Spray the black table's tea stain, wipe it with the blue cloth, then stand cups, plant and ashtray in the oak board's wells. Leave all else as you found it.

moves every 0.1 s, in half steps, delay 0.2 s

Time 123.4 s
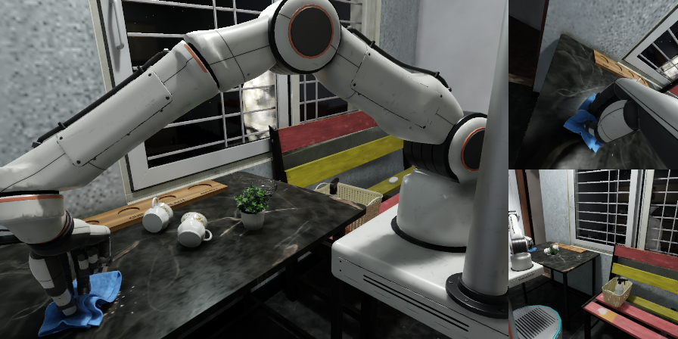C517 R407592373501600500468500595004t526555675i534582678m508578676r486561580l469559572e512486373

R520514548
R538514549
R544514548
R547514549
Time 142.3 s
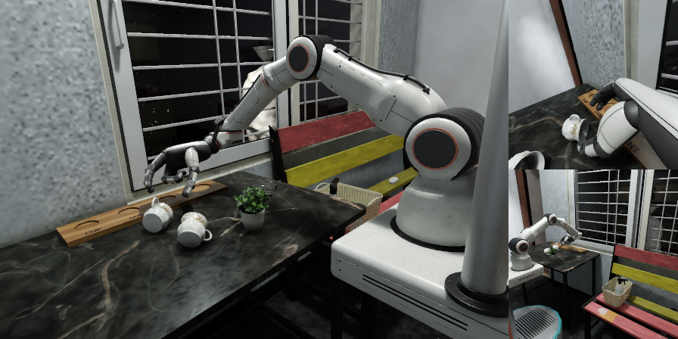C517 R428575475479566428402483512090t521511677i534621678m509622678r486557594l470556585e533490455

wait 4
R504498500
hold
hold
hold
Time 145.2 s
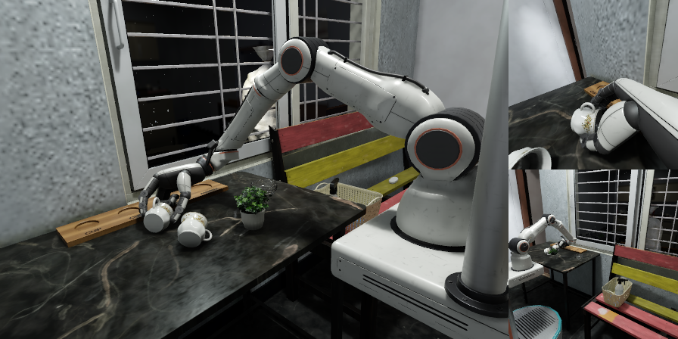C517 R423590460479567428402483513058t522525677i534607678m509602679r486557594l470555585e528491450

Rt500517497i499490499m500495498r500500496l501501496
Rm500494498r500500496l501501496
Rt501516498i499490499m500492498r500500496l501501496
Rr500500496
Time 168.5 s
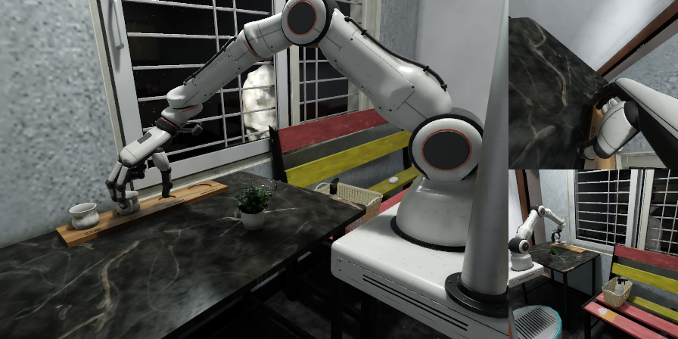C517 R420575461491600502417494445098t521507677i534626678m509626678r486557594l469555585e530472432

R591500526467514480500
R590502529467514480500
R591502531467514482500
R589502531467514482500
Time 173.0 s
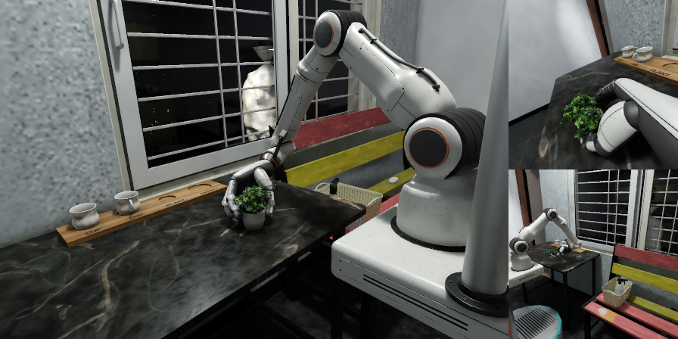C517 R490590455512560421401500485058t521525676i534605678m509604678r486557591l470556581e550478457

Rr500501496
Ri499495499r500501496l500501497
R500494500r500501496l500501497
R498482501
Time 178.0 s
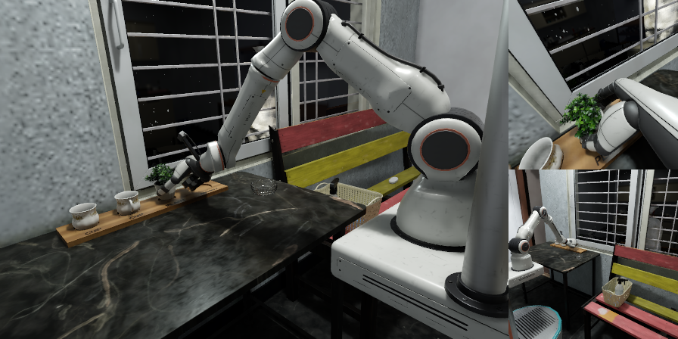C517 R416585506419559502502499600057t522525676i534604678m509603678r485561579l469560572e528475434

R502508499
R503508501
R503504501
R503502501
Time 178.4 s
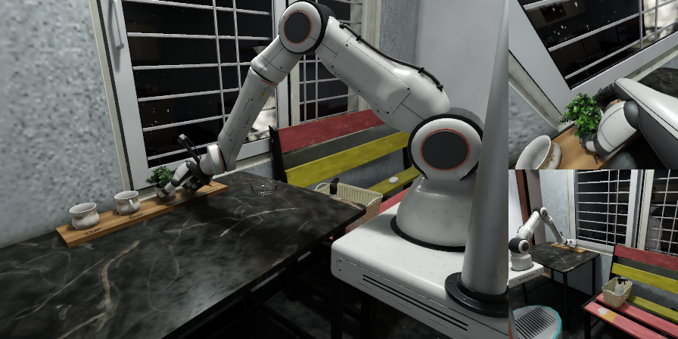C517 R416587506419559502502499600057t522525676i534604678m509603678r485561579l469560572e528476434

R504502498
R504502498
hold
R502498499
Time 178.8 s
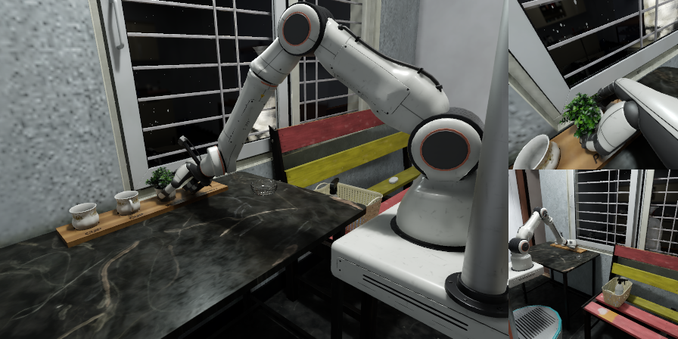C517 R416588506419559502502499600057t522525676i534604678m509603678r485561579l469560572e527477435

hold
Rt499510499
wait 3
Rt500509499m500496499
Rt500504500i500498500m500498500
Rt500499500i500501500m500501500
Rt500499500i500501500
Rt500499500i500502500m500502500
Rt500498500i500502500m500502500
Rt500496500i500504500m500504500
Rt500491500i500509500m500512500r501497504l501497504
Rt499488500i499514500m500516500r501496506l500498504
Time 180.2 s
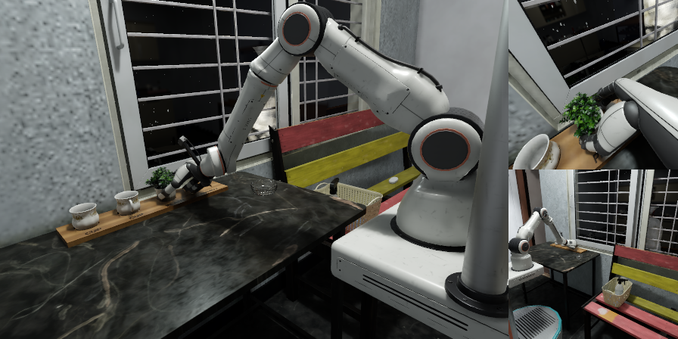C517 R416588506419559502502499600063t522522677i534607678m509606678r485561579l469560572e527477434

Rt499492500r500500507l501498508
Rr500499504l501499504
Ri500501500r500500503
Rr500500503l500500502
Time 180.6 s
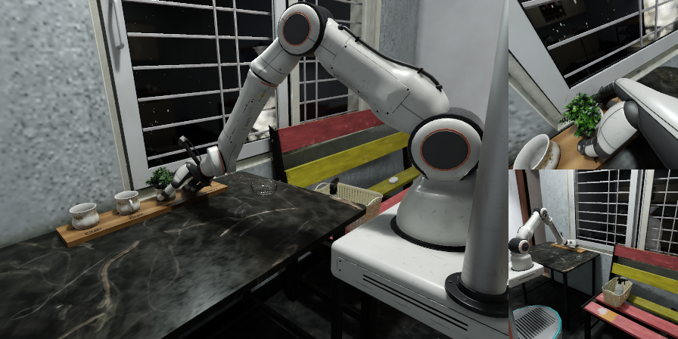C517 R416588506419559502502499600089t521511677i533621678m509622678r486559587l469557579e527477434

Rr500501504
Rr500500503l500500502
Rr500500503l501500502
Rr500499502l501500502
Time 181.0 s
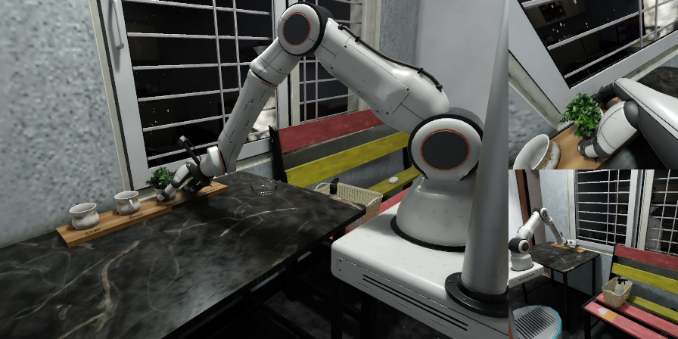C517 R416588506419559502502499600090t521511677i533622678m509622678r486558592l469556582e527477434

hold
R515494500r500499501l500499501
R535490499l500499501
R554484502
R564484501t500499500i500501500m500501500
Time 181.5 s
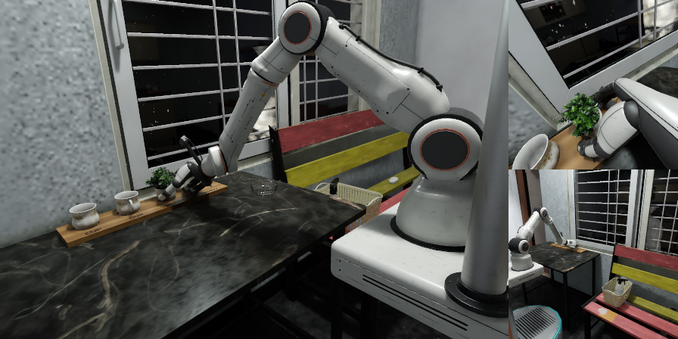C517 R418588506419559502502499600090t521511677i534622678m509622678r486557594l470556584e528476434

R573480501497498499500t500493500i500507500m500507500
R578480502494498496500t500488500i500513500m500512500
R581478504489496494500t500487500i500513500m500513500
R582480506485496491500
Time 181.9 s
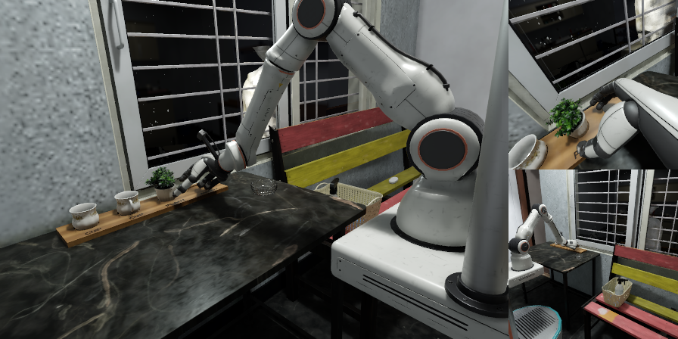C517 R432584506420560501502500600099t521506677i534627678m509627678r486557594l469555584e535469434

R582480511484498485500
R583482512484498481500
R586480515485502478500
R590480518485508476500
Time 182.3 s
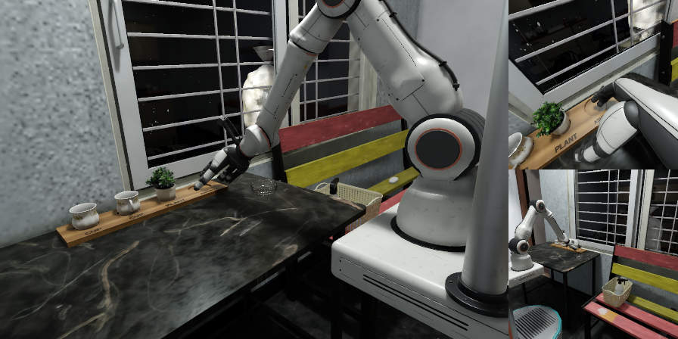C517 R452580508426567492500512599120t521495677i534637678m509637678r486557594l469555584e550458432

R566484514490508483500
R536492507495504489500
R516498501497502495500
R512496501498502496500
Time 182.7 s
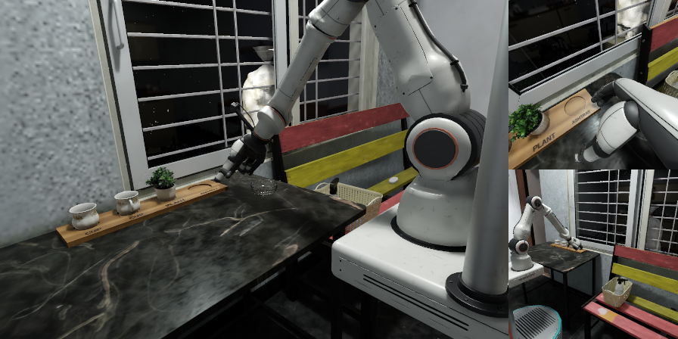C517 R467578511434575490507519598120t521495677i534637678m509637678r486557594l469555584e558454428

R514494502500502496500
R514494502500502496500
R513496500498504496500
R513498499498502496500
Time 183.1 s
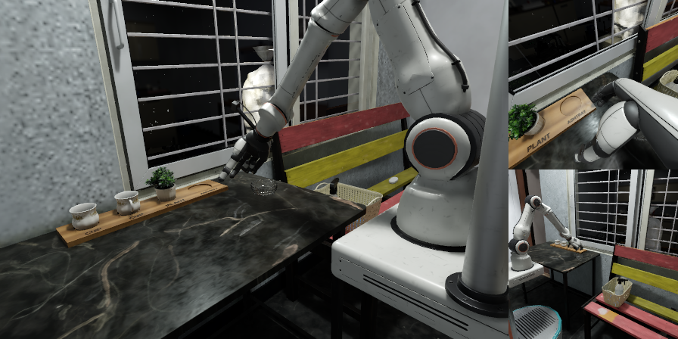C517 R469577511436577491509520598120t521495677i534637678m509637678r486557594l469555584e559453427

R511496499498502496500
R513496500498502496500
R514494502498502496500
R515494504500504496500
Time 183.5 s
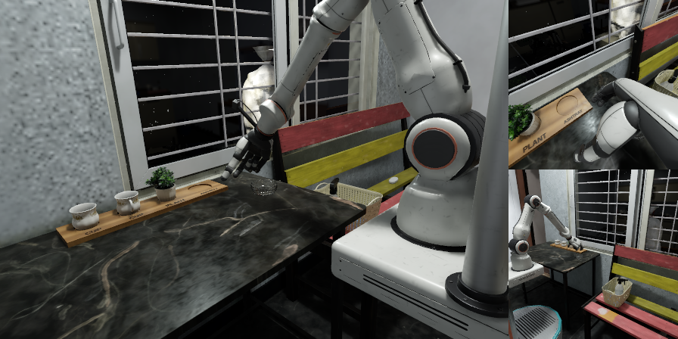C517 R472577511438578491512521597120t521495677i534637678m509637678r486557594l469555584e560452426

R514494502
R513496500501504497500
R525496502498506492500
R553490504499512483500
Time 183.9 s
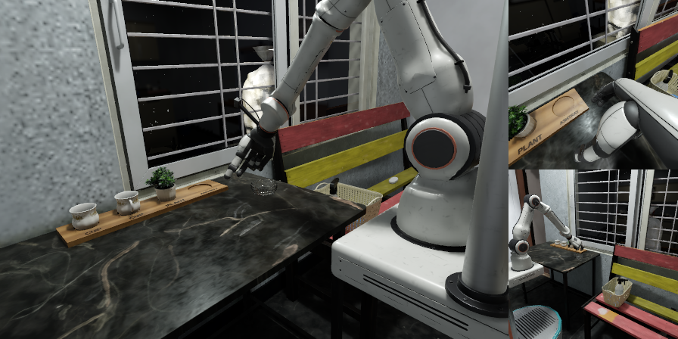C517 R475576512440579491514522597120t521495677i534637678m509637678r486557594l469555584e561452425

R575484505499516474500
R582480506504514470500
R577484509507512468500
R567492511510510469500
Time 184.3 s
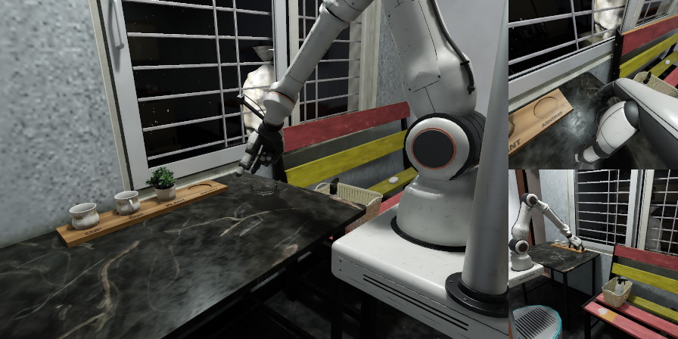C517 R487575514451587495525519595120t521495677i534637678m509637678r486557594l469555584e564450422

R553502511512508473500
R537510509511506477500
R521518508510504484500
R509524505507502490500
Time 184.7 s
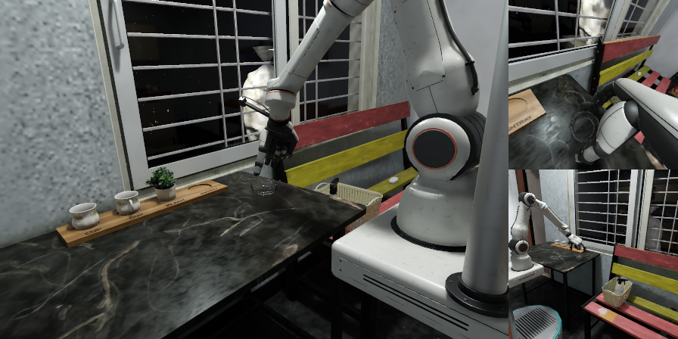C517 R502574517470595506535506594120t521495677i534637678m509637678r486557594l469555584e566448418

R501524502
R498514501
R500508500
hold
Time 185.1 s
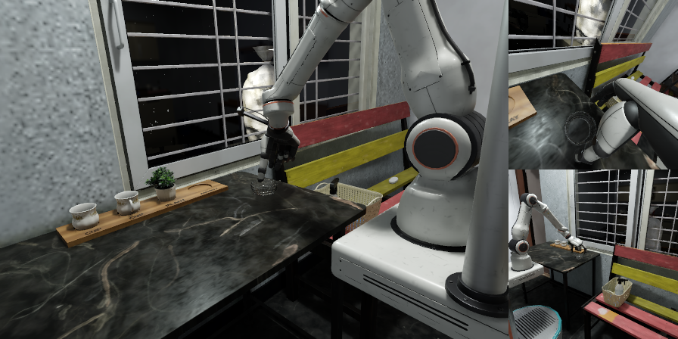C517 R504579518476597510536500593120t521495677i534637678m509637678r486557594l469555584e563450421

hold
hold
R496514502500502500500
R489530505
R486538504
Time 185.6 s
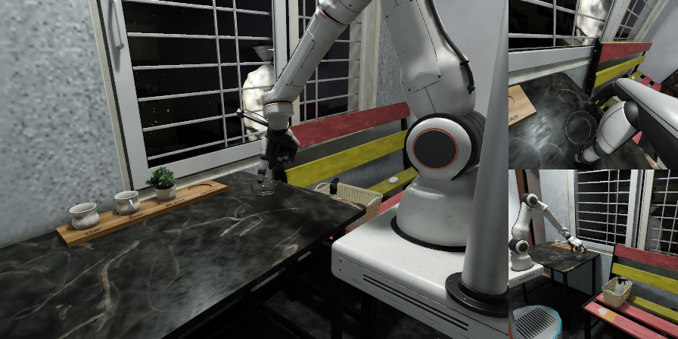C517 R504580518476596510536500593120t521495677i534637678m509637678r486557594l469555584e562450423

R488536503
R492530502500500500500
R496524502t500502500i500498500m500498500
R498512501t500505500i500496500m500496500
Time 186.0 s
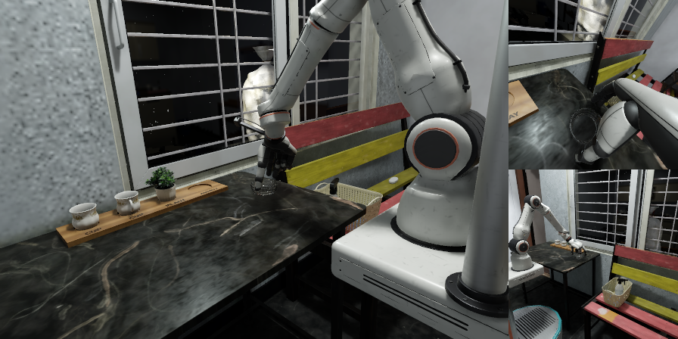C517 R501587520476597510537500593120t521495677i534637678m509637678r486557594l469555584e558453427

R500504500
Rt500504500i500497500m500496500
Rt500504500i500496500m500496500
Rt500509500i500492500m500491500
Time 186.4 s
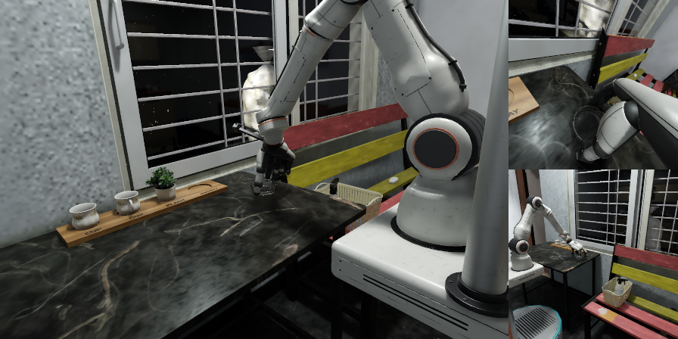C517 R500591520476597509537500593112t521500677i533633678m509634678r486557594l469555584e555455429

Rt500511500i500489500m500488500
Rt500511500i500490500m500488500
Rt500496500i500489500m500489500
Rt500502500i500501500m500499499
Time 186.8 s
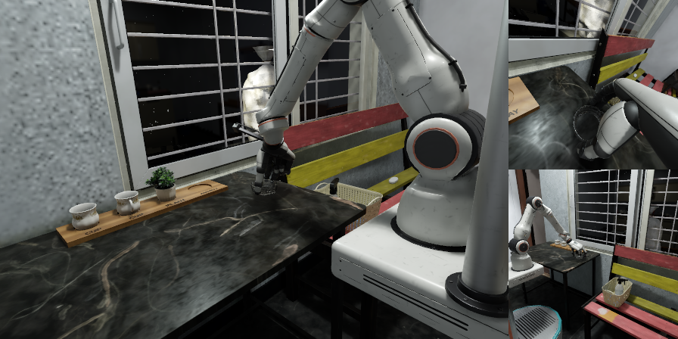C517 R500591520476597510537500593095t521508677i533624678m509624678r486557594l469555584e555455429

Rt501511500i500501500m500499499r500500497l501501497
Rt501520500i500501500m500499499r500500496l501501496
Rt501516500i500495500m500494499r500500496
Ri499491500m500490499r500500496l501501496
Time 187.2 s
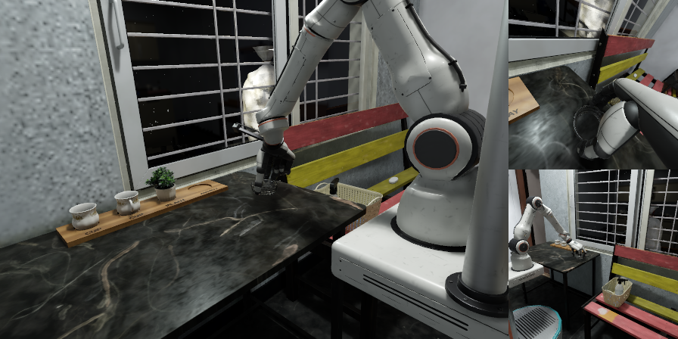C517 R500591520476597509537500593091t521509677i534621678m509621678r486557593l470556584e555455429

Rr500500496
Rr500500496l500501497
Rt500514499r499501496l500501497
hold
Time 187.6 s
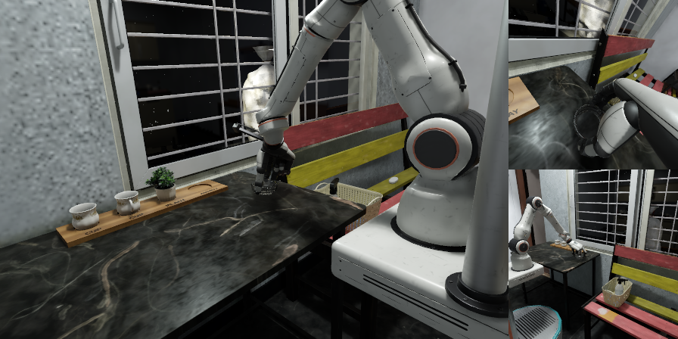C517 R500591520476597510537500593088t522512677i534621678m509621678r486557587l470557578e555455429

R499490498m500492499r500501496l500501497
R496474500
R482460504500498500500r500501497l500501497
R462456509500496500500
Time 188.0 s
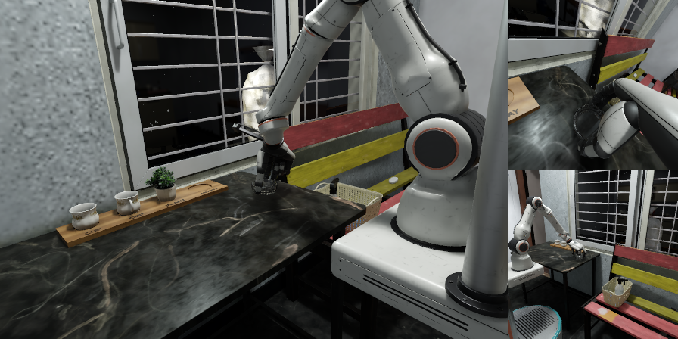C517 R500591520476597509537500593088t521511677i533621678m509621678r486558583l469558575e555455429

R438462513500494500500r499502499
R417470516500492500500
R400478517500490500500
R392480519501490502500r500502499
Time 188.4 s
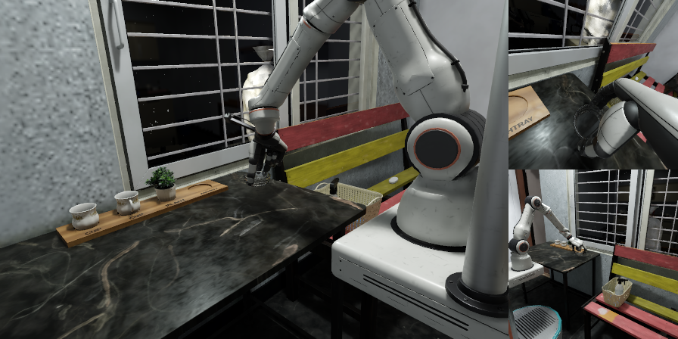C517 R489582522476597509534500594088t521511677i533621678m509621678r486559580l469559572e553455428

R394482518501490502500
R392480519501490502500
R398482518501490502500
R402486517501490502500
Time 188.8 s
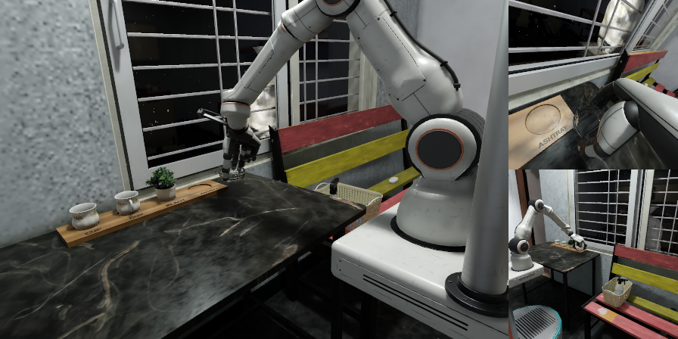C517 R465578526476597506527500596088t521511677i533621678m509621678r486561579l469559572e542463432

R416496514501492502500
R436510510
R461520507502496504500
R486524502
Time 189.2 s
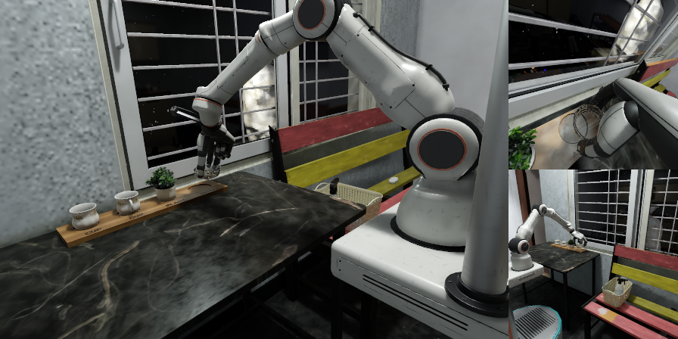C517 R447577529476597504521501598088t521511677i533621678m509621678r486561579l469559572e534471435

R498520501
R502512499
hold
hold
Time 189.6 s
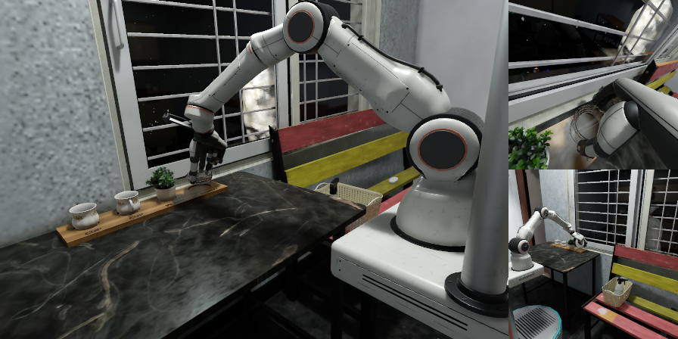C517 R441582529475597504519501598088t521511677i533621678m509621678r486561579l469559572e530476437

R503496501
hold
hold
R502500499
R500504500
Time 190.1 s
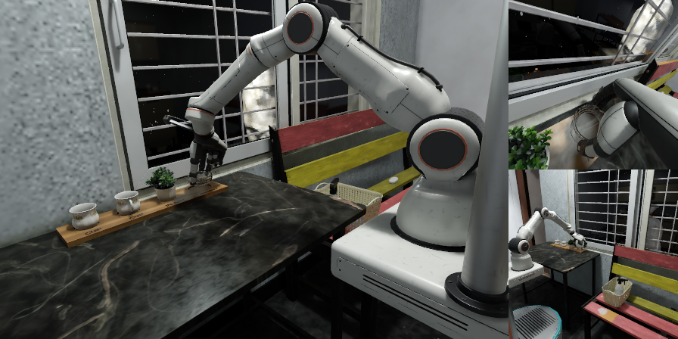C517 R441583529475597505519500598088t521511677i533621678m509621678r486561579l469559572e530476437

R499506498
R499506498
R500506500
R500508500
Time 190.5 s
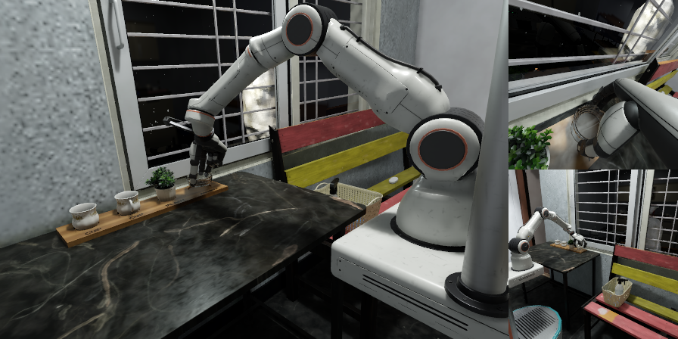C517 R440584529475597505519500598088t521511677i533621678m509621678r486561579l469559572e529477438

R502508499
R502506499
R503506501
R503504501
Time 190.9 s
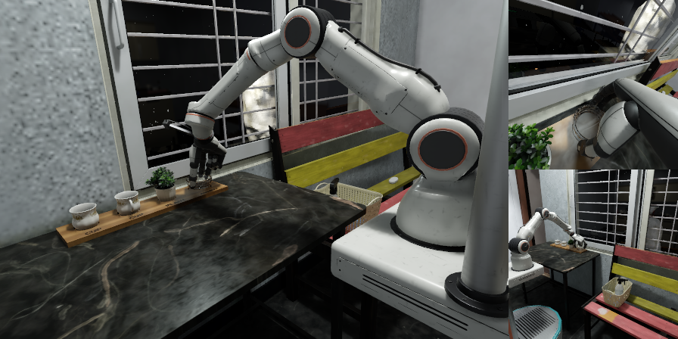C517 R440587529475597505519500598088t521511677i533621678m509621678r486561579l469559572e529478438

R504504498
R504504498
R502502499
hold
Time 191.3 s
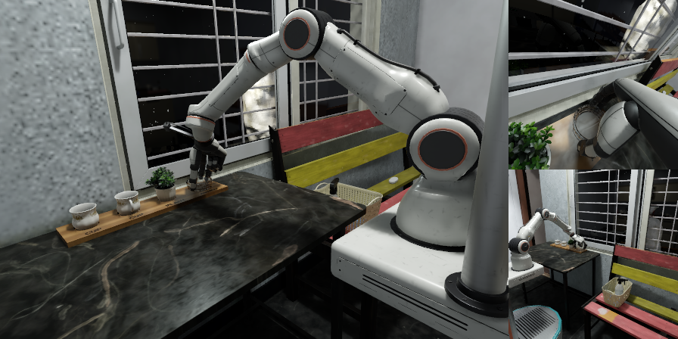C517 R440589529475597505519500598088t521511677i533621678m509621678r486561579l469559572e528479439

hold
R502500499t500511500i500495500m500495500
Rt500503500i500499500m500498500
Rt500499500i500501500m500501500
Rt500499500i500501500m500501500
Rt500498500i500502500m500502500
Rt500498500i500503500m500503500
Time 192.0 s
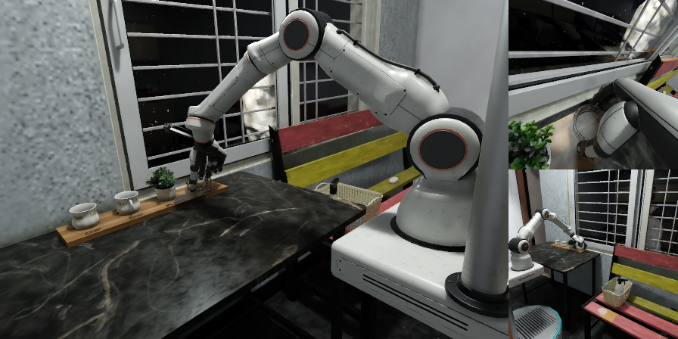C517 R440589529475597505519500598091t521509677i534622678m509622678r486561579l469559572e528479439

Rt500494500i500506500m500508500r500499502l500499502
Rt500493500i500508500m500511500r500496505l500498505
Rm500511500r500495507l501497508
Rm500508500r500498508l501499505
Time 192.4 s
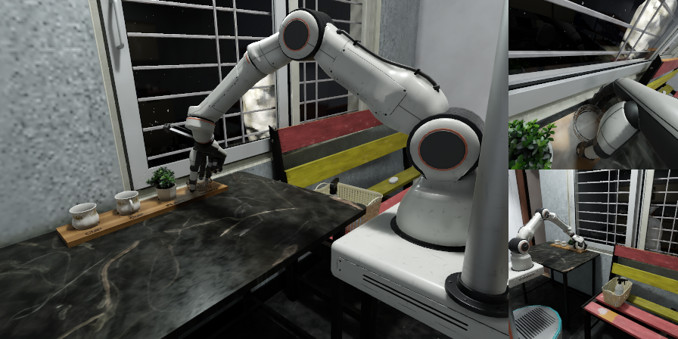C517 R440589529475597505519500598104t521503677i534628679m509629678r486559582l469558574e528479439

R503498501500500500500r500500506
Rr500501505l500500502
Rm500500499r500500503l500500502
Rm500499500r500500503l500500502
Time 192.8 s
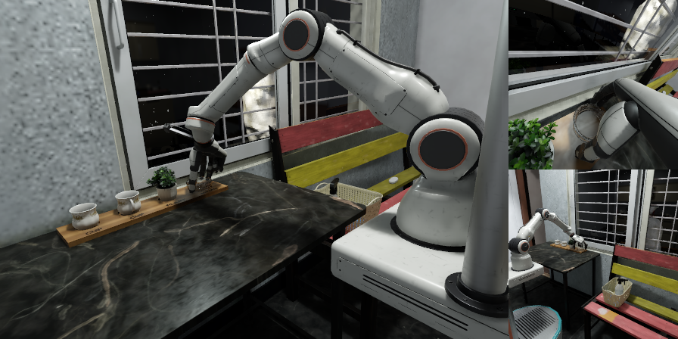C517 R440589530475597505519500598112t521501677i534631678m509636678r486557591l469557580e528479439

R502498499m500497500l501500502
R504492498m500496500l501500502
R507476497m500496500
R514454496t500496500i500505499m500503500l500499501
R524438489t500490500i500511499m500510500l500499501
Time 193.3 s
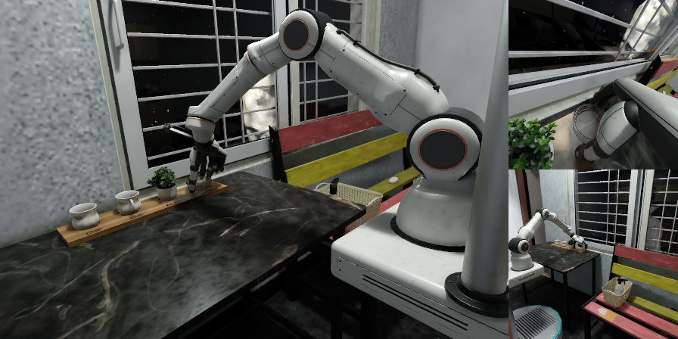C517 R440589529475597505519500598110t521501677i534631678m509634678r486557594l470557583e528479439

R534430478t500487499i500511500m500515500
R544430462t500489498i499507500m500512500
R552432450l501500501
R557438443i500505499
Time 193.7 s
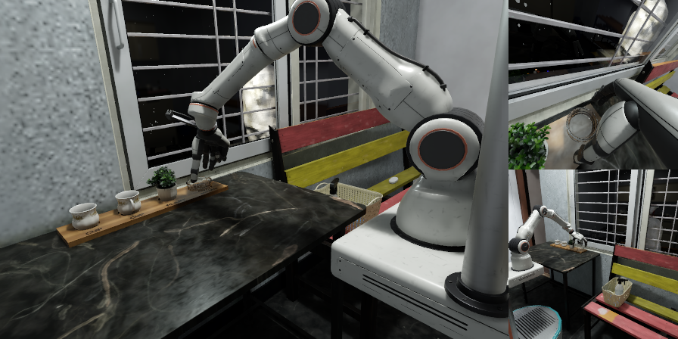C517 R445577527474597505519500598130t521491676i534642678m509643678r486557594l469556584e534470435

R560444439
R553456447
R541466459
R526480475
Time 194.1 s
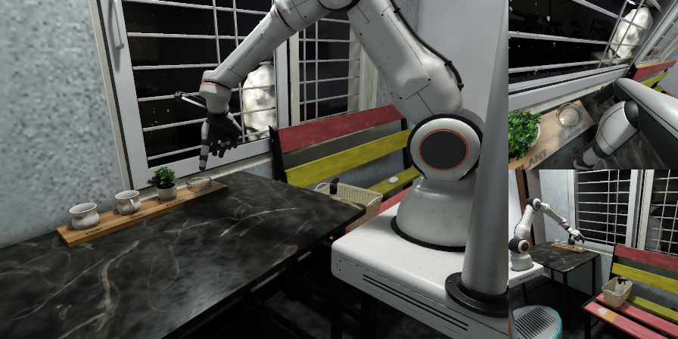C517 R456563515474596506519499598136t521485675i533648677m509649678r486557594l470556585e547457424

R514490487
hold
hold
R502498499
